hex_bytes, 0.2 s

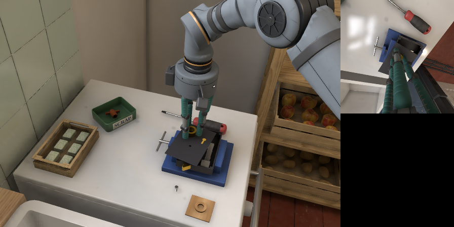R 80 624 651, 1 100 0, 67 0 74, 28. Camera 714, 3 66 75, 100 -4 0

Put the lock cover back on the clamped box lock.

7B28BC8097F8814677DEA
